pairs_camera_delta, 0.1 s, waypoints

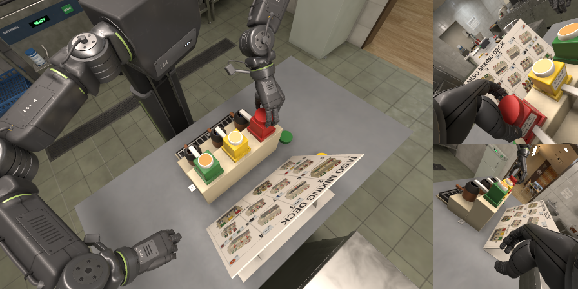R -126 248 508, 10 47 88, 83 -52 18, 22, tips 13 22 104, 20 57 105, 6 56 105, -9 34 55, -18 33 50. L 141 -89 613, 9 46 88, -40 -79 46, 56, tips 13 -5 105, 20 -73 105, 6 -73 105, -9 -34 55, -18 -33 49. Base. Camera 750, -10 -47 -88

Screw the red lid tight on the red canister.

R: position x=+0 y=+1 z=+0 rotation rx=-0.2 ry=+0.0 rz=-0.4 grip=+1 thumb thumb_x=+0 thumb_y=+0 thumb_z=+0 index index_x=+0 index_y=+1 index_z=+0 middle middle_x=+0 middle_y=+0 middle_z=+0 ring ring_x=+0 ring_y=+0 ring_z=+0 little little_x=-1 little_y=+0 little_z=+0 | L: position x=+0 y=+0 z=-1 rotation rx=-5.0 ry=-21.3 rz=-41.3 grip=-1 thumb thumb_x=+0 thumb_y=+0 thumb_z=+0 index index_x=+0 index_y=-1 index_z=+0 middle middle_x=+0 middle_y=+0 middle_z=+0 ring ring_x=+0 ring_y=+0 ring_z=+0 little little_x=+1 little_y=+0 little_z=+1 | base forward=+0 left=-1 turn_left=+0.1
